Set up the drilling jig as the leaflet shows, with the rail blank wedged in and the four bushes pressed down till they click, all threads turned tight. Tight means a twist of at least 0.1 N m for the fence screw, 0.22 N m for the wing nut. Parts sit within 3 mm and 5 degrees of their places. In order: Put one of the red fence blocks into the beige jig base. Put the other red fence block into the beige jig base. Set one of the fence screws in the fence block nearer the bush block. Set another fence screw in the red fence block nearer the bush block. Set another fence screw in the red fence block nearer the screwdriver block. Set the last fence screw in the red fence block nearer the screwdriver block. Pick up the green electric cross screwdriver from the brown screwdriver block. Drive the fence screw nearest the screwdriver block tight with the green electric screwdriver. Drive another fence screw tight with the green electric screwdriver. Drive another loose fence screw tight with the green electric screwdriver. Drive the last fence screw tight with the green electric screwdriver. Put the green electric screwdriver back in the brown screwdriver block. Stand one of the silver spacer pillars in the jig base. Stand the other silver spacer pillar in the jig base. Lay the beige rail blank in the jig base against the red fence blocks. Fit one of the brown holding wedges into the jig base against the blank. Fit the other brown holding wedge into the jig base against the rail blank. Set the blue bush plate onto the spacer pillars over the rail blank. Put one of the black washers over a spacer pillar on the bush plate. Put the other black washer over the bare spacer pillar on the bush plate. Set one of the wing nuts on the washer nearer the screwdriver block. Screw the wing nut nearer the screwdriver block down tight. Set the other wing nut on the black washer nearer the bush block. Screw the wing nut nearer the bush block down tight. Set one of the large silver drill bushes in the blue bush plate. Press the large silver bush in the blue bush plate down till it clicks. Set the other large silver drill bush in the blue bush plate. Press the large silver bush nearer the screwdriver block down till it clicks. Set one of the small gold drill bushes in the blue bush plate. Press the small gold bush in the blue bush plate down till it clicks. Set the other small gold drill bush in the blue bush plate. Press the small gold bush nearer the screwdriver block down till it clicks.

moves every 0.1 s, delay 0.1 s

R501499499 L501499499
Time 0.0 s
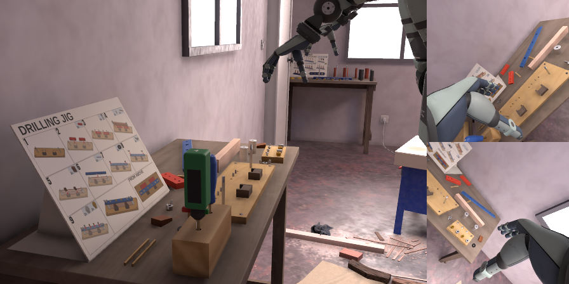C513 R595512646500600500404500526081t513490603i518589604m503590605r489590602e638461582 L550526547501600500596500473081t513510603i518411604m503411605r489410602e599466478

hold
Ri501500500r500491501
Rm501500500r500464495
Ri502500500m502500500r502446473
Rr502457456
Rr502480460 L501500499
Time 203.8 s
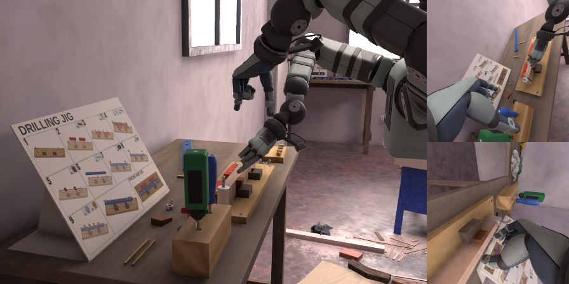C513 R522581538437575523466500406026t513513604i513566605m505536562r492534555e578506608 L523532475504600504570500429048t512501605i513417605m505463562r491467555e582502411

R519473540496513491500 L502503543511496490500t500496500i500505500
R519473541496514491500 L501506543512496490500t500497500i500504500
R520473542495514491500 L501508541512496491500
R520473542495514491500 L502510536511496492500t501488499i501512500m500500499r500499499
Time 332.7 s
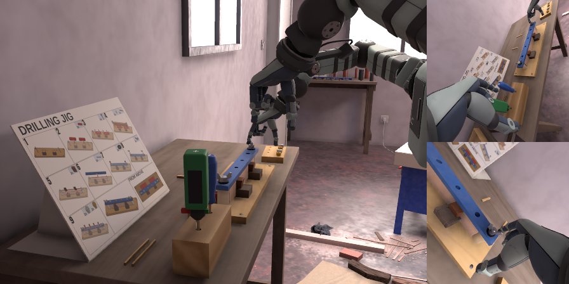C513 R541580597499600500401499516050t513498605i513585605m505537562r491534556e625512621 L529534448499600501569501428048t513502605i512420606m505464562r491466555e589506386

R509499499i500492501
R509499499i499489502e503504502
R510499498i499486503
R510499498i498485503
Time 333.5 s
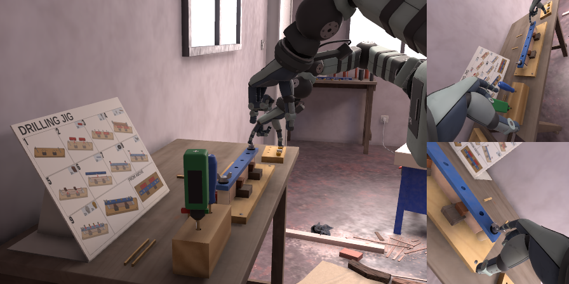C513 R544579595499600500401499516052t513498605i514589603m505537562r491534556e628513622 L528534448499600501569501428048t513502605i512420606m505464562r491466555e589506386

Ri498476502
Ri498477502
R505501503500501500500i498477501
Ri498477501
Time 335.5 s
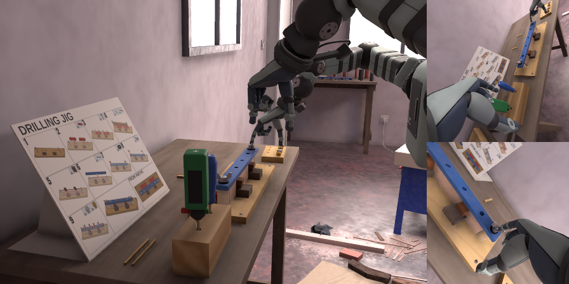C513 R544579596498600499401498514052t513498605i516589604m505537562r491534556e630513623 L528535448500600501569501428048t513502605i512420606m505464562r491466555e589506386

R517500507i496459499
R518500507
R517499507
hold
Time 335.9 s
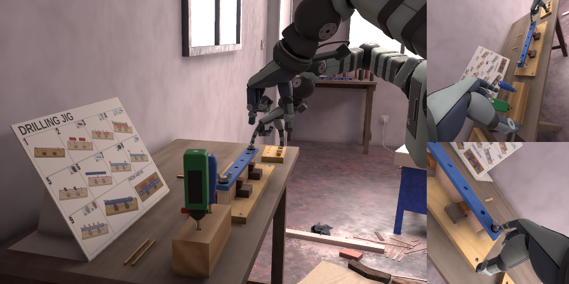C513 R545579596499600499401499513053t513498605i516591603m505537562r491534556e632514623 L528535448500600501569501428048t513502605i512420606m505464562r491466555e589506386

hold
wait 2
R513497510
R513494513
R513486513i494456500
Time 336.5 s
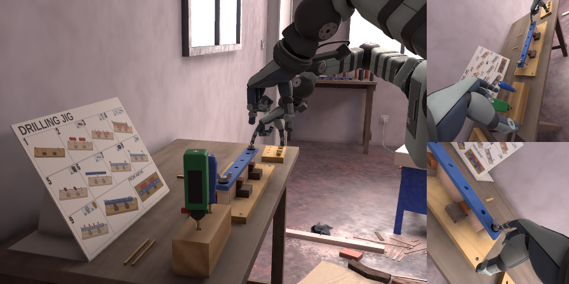C513 R545579596499600499401499513053t513498605i516592603m505537562r491534556e632514624 L528535448500600501569501428048t513502605i512420606m505464562r491466555e589506386

R512480512
R512484510i494456500
Ri498509501
Ri498526502
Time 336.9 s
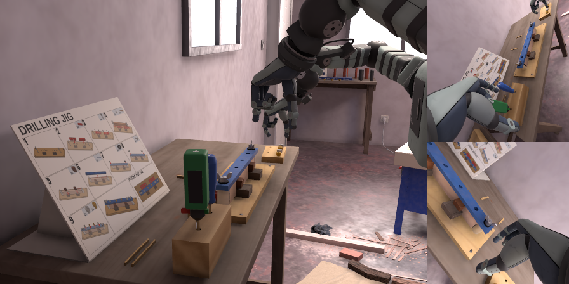C513 R550573600499600500401499516033t513498605i513551604m505537562r491534556e636512624 L530533449499600501569501427048t513502605i512420606m505464562r491466555e588506386

Ri499526501
Ri502515499
R502498500
R505499507500499501500t500503500i501499500
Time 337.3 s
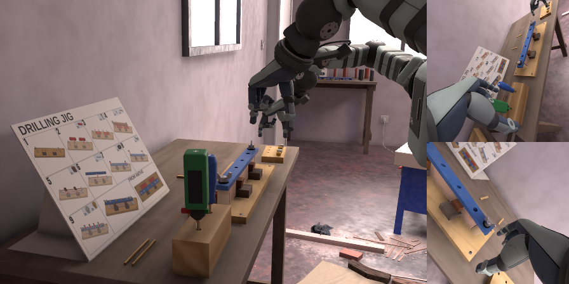C513 R548574600499600500401499516047t513498605i512578606m505537562r491534556e634512624 L528535448500600501569501428048t513502605i512420606m505464562r491466555e588505386

R507503518500498500500t500506500i500494500
R508506531500497500500t500509500i500491500
R510508540500496500500t500511500i500490500
R513510546500495500500t500510500i500490500
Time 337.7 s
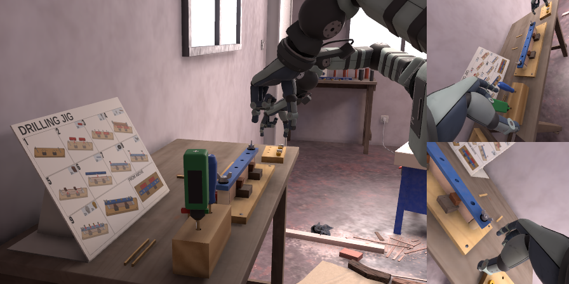C513 R550575607499600500401499513040t513503605i513574606m505537562r491534556e639515625 L529534448499600501569501428048t513502605i512420606m505464562r491466555e588506386

R514511548500495500500t500504500i500497500
R514511549500495500500t501518497i502483497m500500498r500500498
R514511548501495500500t500498500i500498500m499500500r501500500
R514513548501495500500t499499500m500500501
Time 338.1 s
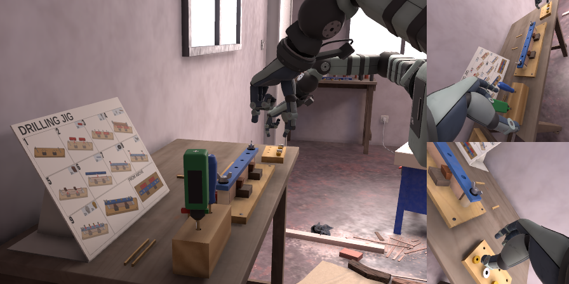C513 R556580627499600499400499506023t513514604i513564605m505537562r491534555e648521626 L529534448499600501569501428048t513502605i512420606m505464562r491466555e588506386

R514513548501495500500t499496501m500500501r500500501
R513513545500495500500t500499500
R511513539500495500500
R508513529501497500500
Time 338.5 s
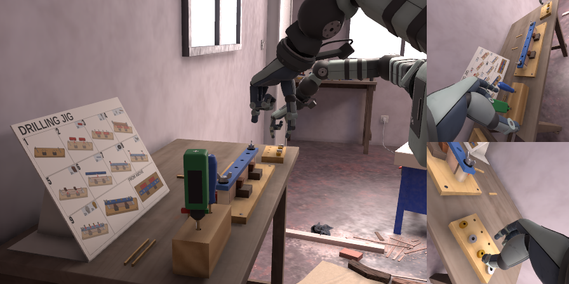C513 R562586648499600500400499498024t513514605i513564606m505537562r492534555e649523626 L529534448499600501569501428048t513502605i512420606m505464562r491466555e588506386

R505512518501498500500
R503508508
R502503502
hold
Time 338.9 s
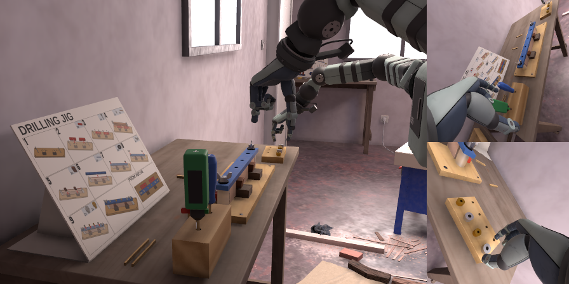C513 R564590657499600500400499495024t513514604i513564606m505537562r491534555e645523626 L529534449499600501569501428048t513502605i512420606m505464562r491466555e588506386

R501499499
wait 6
R500499499
hold
hold
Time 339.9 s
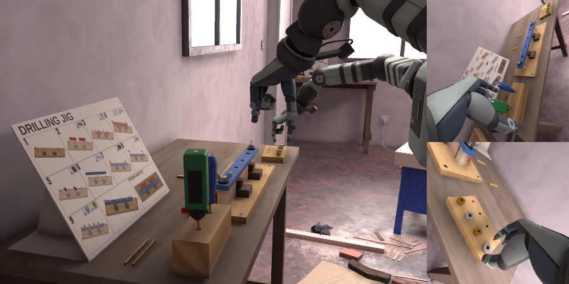C513 R564591657499600500400499495024t513514604i513564606m505537562r491534555e645523626 L529534448499600501569501428048t513502605i512420606m505464562r491466555e588505386

hold
R501504500t500504500i500495499
R502509500500499499500t500506500i500493499
R502510500i500494500
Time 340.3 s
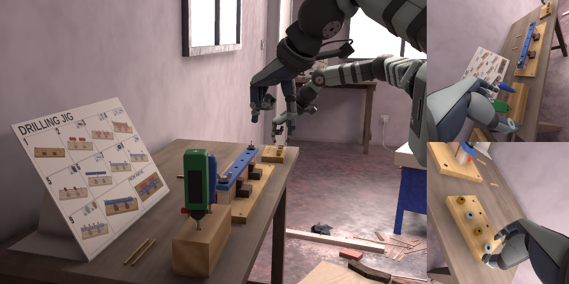C513 R564593657499600500400499495021t513515604i513562605m505537562r491534555e645523626 L529534448499600501569501428048t513502605i512420606m505464562r491466555e588505386

R501508499500500500500t500505500i500496500
R501504499t500504500i500496500
Rt500504500i500495500
Rt500504500i500495500
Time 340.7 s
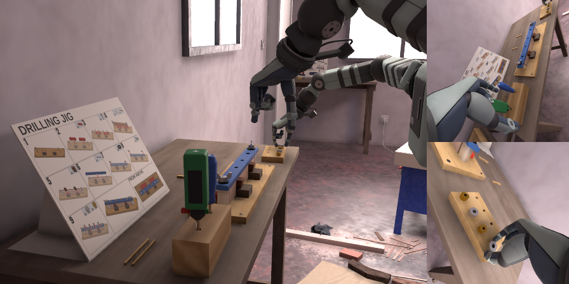C513 R564596657500600500400500494013t513521605i513556605m505537562r491534555e644524626 L529534448499600501569501428048t513502605i512420606m505464562r491466555e588505386

Rt500505500i500495500
hold
Rt500502499i500497499
Rt500506498i501492498m500500499r500500499
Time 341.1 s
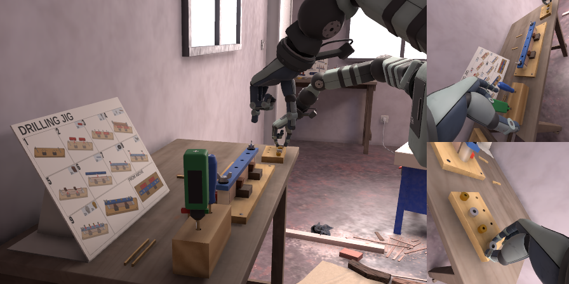C513 R565596657500600500400500494008t513524605i513553606m505537562r491534555e644524626 L529534448499600501569501428048t513502605i512420606m505464562r491466555e588505386

Rt501511497i502488496m500500497r500500497
Rt501513496i502487495
Rt501513496i502487495m500500497
R501497499m500500497r500500498
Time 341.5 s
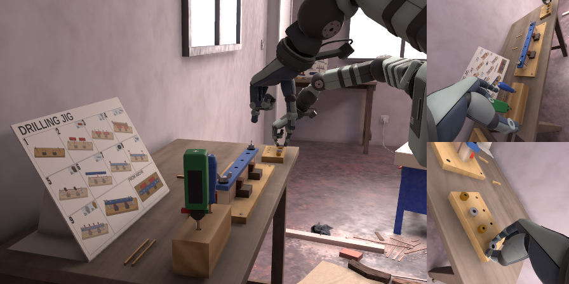C513 R564596658500600500400500494007t513524604i513551605m505537560r491534553e644524626 L529534448499600501569501428048t513502605i512420606m505464562r491466555e588505386

R500488498r500500498
R499478495m500500497r500500498
R494471485500501500500
R489469475m500500498r500500498e503495500
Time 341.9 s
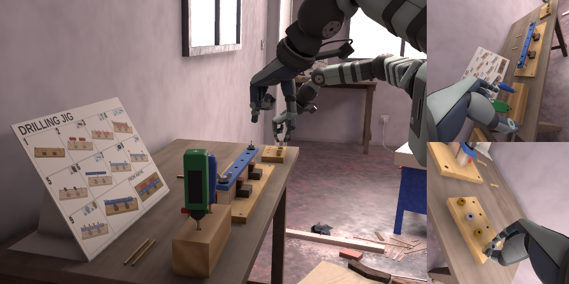C513 R564590656500600500400500494007t513524604i513551605m505537556r492534551e645523626 L529534449499600501569501428048t513502605i512420606m505464562r491466555e588505386

R485469466500501500500m500500498e501497500
R483472461e496493499
R482473459500501500500m500501498r500501498
R481475458
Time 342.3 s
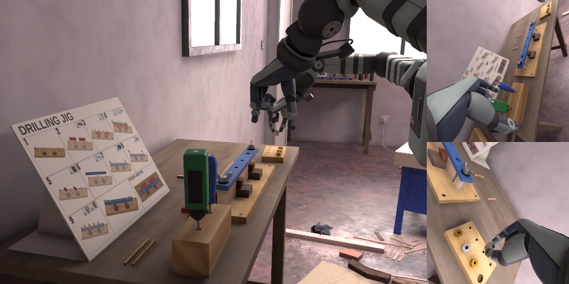C513 R557577642500600500400500496007t513525604i513551605m505537554r492534549e646521626 L529534448499600501569501428048t513502605i512420606m505464562r491466555e588505386

R481477457500501500500
R481479456
R480481455500501500500r500501499
R480484455
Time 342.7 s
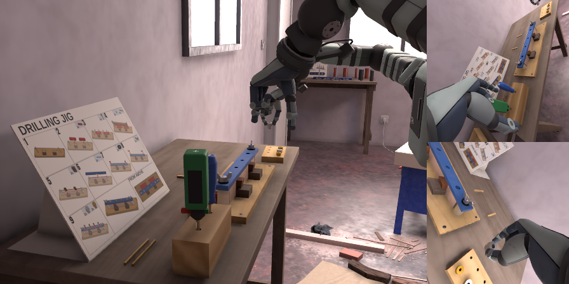C513 R548568623500600500400500497007t513525604i513551605m505538553r491535547e640515625 L529534448499600501569501428048t513502605i512420606m505464562r491466555e588505386

R480486454499501500500
R480489454
R479493453500501500500e468490488
R479498454500501501500e466490485
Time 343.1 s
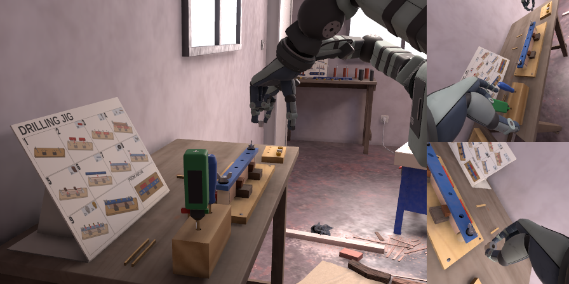C513 R538563603500600500400500499007t513525604i513551605m505538553r491536547e630508621 L529534448499600501569501428048t513502605i512420606m505464562r491466555e588505386

R481507456e467493484
R483515460500501500500e467499484
R488525471
R493529482
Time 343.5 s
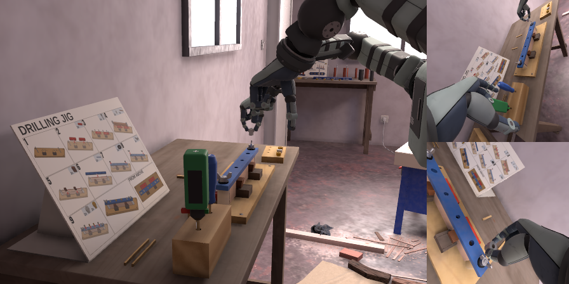C513 R529567585500600500400500500007t513525604i513551605m505538553r491536547e615505615 L529534448499600501569501428048t513502605i512420606m505464562r491466555e588506386

R498526492499501501500
R501518497
R502509500
hold
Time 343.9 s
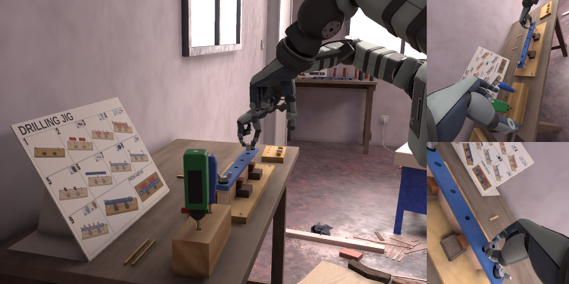C513 R528577582500600500400500502007t513525604i513551605m505538553r491536547e610509614 L529534448499600501569501428048t513502605i512420606m505464562r491466555e589506386

hold
hold
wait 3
R502500501
R502500501501500500500
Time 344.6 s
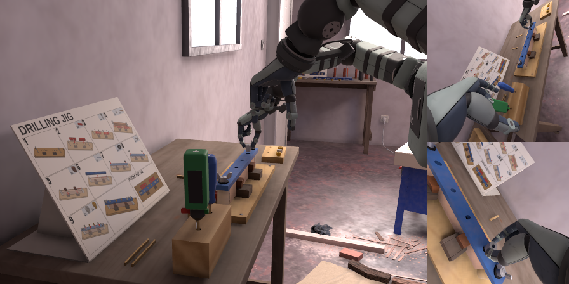C513 R528577582500600500400500501007t513525604i513551605m505538553r491536547e610509614 L529534448499600501569501428048t513502605i512420606m505464562r491466555e589506386

hold
hold
hold
R500500500501500499500
R500500500502500498500
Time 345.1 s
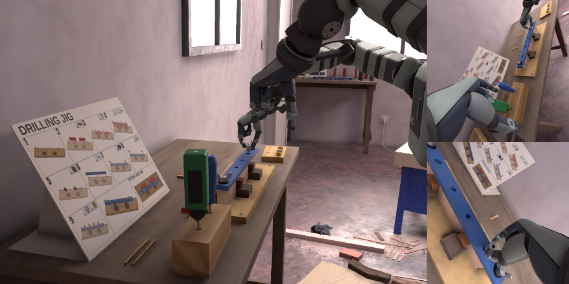C513 R528578582500600501400500501007t513525604i513551605m505538553r491536547e610509614 L529534448499600501569501428048t513502605i512420606m505464562r491466555e589506386

R500502500
R501504500
R502504500
R502504500
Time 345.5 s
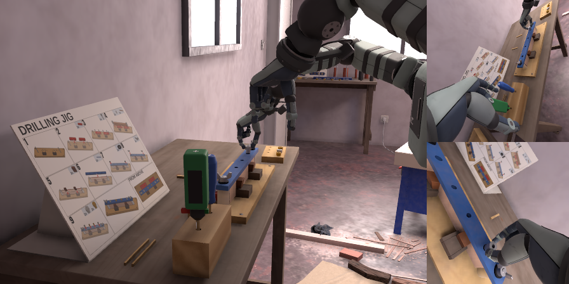C513 R528579582502600503400502502007t513525604i513551605m505538553r491536547e609509613 L529534448499600501569501428048t513502605i512420606m505464562r491466555e589506386

R501505500
R501506500500500499500
hold
hold
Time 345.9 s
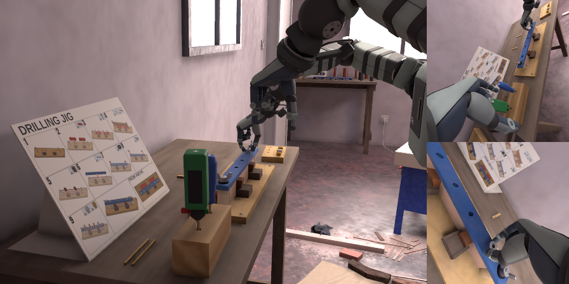C513 R528581582502600502400502502007t513525604i513551605m505538553r491536547e608510613 L529534448499600501569501428048t513502605i512420606m505464562r491466555e589506386

R502499501
hold
hold
hold
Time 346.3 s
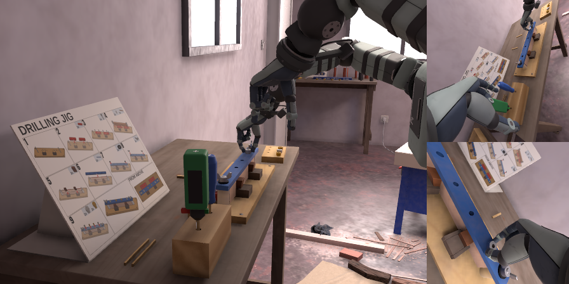C513 R528581582502600502400502502007t513525604i513552605m505538553r491536547e608510613 L529534448499600501569501428048t513502605i512420606m505464562r491466555e589506386

Rt500506498i501493498
Rt500501500i500500501
Rt500499500i500501500
hold
